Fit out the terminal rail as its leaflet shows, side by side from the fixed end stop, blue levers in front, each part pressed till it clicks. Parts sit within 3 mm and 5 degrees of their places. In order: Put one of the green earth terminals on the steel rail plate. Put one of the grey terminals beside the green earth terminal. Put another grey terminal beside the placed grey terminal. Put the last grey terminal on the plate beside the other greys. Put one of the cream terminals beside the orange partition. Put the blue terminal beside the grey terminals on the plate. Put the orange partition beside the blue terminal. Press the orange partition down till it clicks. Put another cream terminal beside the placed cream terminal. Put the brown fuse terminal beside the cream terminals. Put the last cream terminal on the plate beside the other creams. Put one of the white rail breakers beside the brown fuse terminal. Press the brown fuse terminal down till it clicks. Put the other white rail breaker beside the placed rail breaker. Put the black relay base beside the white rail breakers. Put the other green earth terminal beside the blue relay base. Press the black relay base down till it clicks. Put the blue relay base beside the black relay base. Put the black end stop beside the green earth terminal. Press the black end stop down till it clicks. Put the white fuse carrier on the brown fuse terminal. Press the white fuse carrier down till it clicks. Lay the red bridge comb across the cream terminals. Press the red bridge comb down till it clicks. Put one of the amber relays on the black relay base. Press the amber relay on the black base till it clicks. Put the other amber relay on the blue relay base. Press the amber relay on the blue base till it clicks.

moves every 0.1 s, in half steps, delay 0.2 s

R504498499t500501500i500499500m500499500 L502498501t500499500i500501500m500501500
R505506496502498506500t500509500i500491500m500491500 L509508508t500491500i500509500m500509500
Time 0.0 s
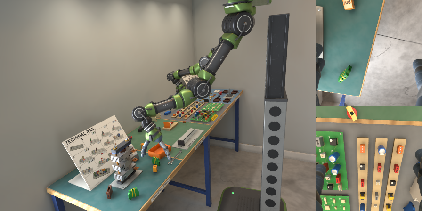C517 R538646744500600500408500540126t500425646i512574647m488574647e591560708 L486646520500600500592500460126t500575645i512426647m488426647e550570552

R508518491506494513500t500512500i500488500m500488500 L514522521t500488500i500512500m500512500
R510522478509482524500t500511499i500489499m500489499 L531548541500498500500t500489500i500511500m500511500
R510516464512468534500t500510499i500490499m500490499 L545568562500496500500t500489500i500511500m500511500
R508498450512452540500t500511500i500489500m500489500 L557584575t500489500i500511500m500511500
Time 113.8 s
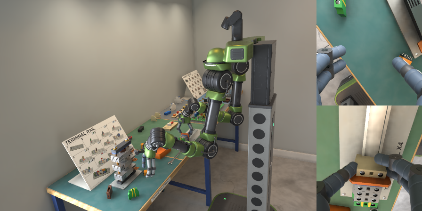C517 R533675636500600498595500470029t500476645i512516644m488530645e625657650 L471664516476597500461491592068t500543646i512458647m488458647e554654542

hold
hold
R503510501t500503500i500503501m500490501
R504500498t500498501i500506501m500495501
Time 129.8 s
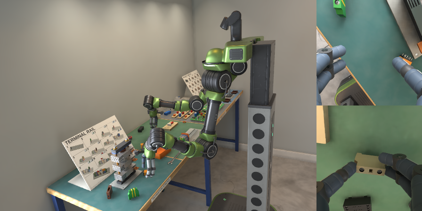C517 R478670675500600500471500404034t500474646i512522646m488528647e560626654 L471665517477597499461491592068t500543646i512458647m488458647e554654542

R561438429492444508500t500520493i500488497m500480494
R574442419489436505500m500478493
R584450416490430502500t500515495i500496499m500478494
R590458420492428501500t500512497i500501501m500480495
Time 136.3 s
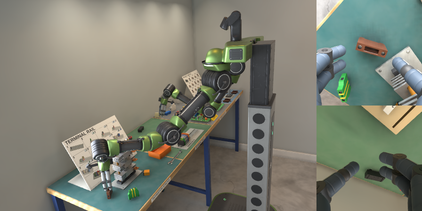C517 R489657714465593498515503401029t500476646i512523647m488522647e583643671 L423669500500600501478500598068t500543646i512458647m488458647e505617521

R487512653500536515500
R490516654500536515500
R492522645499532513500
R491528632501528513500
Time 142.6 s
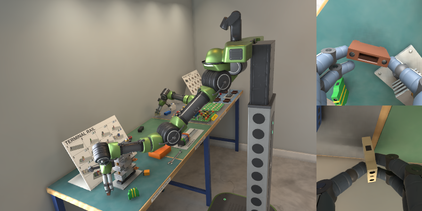C517 R482673765451587512476500403005t500490642i512512646m488512646e575629691 L424673503500600500482500598049t500534645i512464647m488471646e505618523

Lt500492499i500511499m500503500
R504494498 L503494501t500491498i500512498m500504499
R502480488500498500500 L496478500500498504500i500510499m500502500
R500462474497494499500 L486454497499496509500t500494499
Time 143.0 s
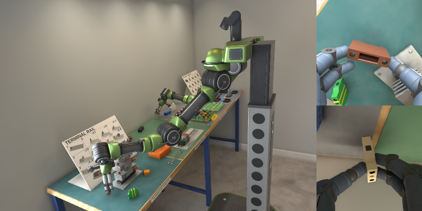C517 R482673765451587512476500403005t500490642i512512646m488512646e575629691 L424673503500600500482500598048t500533645i512464647m488472646e505618523

R493446442492482497500t500523487m500477488 L472418496497498519500i500510498m500499500
R486440410488470497500 L461390499494502527500t500496500i500509499
R479444383485460495500 L450374510489512535500m500498500
R475454369484452494500 L445376523483522542500m500499500
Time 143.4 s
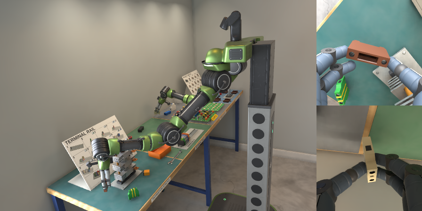C517 R481667759452587507481498402005t500490642i512512646m488512646e576630690 L421665502494600499480500598048t500533645i512463647m488473646e505618522

R476464362484448494500 L446386536476532545500t500493499i500511498
R481470363485444495500 L448400546470540547500m500501500
R485476363488442497500 L453410557466546549500
R490478363488438498500 L458418564466548547500i500510499
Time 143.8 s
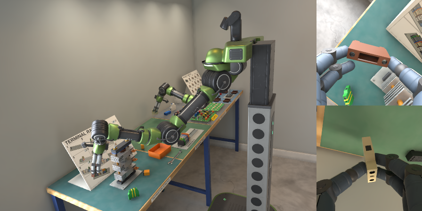C517 R477660737456589487508490401005t500490642i512512646m488512646e575632685 L411645505470595491493507600049t500534646i512464647m488472646e504618525

R494484363491436499500 L463424572463550546500i500509499
R498488366492436501500 L467432577462552544500
R501494369494434502500 L472438583462554542500t500495499m500499500
R504500370495434504500t500523488i500475487m500476488 L478440587461556541500i500509499
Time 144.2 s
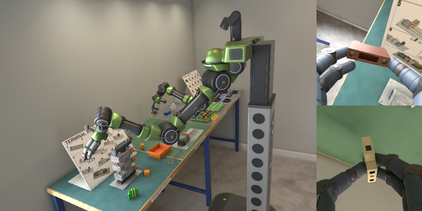C517 R475657713465588468542484410005t500490642i512512646m488512646e575634680 L402631516443581485516528595048t500533646i512464647m488472646e504621531

R506512371496432506500 L487444592460556539500i500508499
R509524377497434508500 L493448596460556539500i500509498
R507544393498442510500 L501452600459556537500t500494499i500511498
R506562413498452510500 L506458602458556535500t500493499m500501500
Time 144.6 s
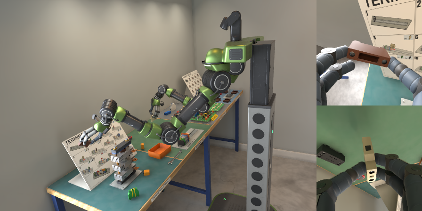C517 R476657691478587455573484433005t500489643i512512646m488512646e576637674 L397621531422562491534555577049t500534646i512464647m488472646e505624538

R504568442499468507500t500522489i500477488m500478489 L513460603458554533500t500492499
R502562469 L519466605459554532500
R502540488 L526470606459556532500i500510499
L532476606459556531500t500493499
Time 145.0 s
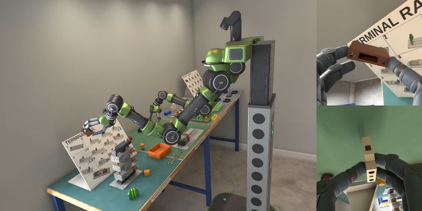C517 R477667677487586450588487455006t500489643i512512646m488512646e578640670 L398614548410544505541578548048t500533646i512464647m488472646e507629545

L540480605456556530500t500494499i500509499
L546486602455556528500t500495499m500499500
Rt500521489m500479489 L552492602455556528500t500496499i500509499
L556496600456556525500i500508499
